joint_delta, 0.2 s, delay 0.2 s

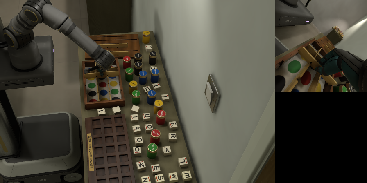R joints 48 33 15 98 24 74 -135, 397 -137 55, 1 3 -100, 1 100 3, 0, tips 12 33 104, 17 45 105, 3 45 105. Torso joints 489. Base. Camera 338 -1231 1139, 14 66 -74, 98 -18 3

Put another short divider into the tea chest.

R489525485507507472483500t502518493i499488495m500494497 B500500500
